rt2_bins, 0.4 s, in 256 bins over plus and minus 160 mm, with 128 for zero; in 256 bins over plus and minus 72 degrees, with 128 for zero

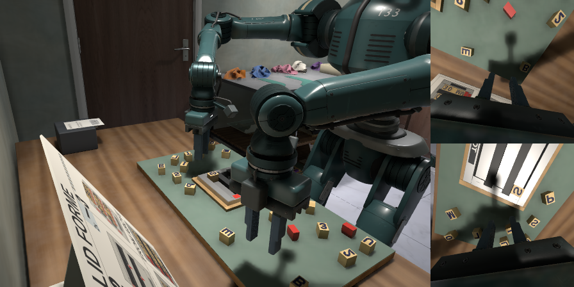R 504 -139 81, 1 0 -100, 78 63 0, 32. L 596 234 103, -1 1 -100, -26 96 1, 33. Base. Camera 868 521 423, -48 -79 -39, -86 51 4

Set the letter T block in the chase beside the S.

0 126 77 123 128 128 188 181 128 128 128 128 128 128 179 128 128 128
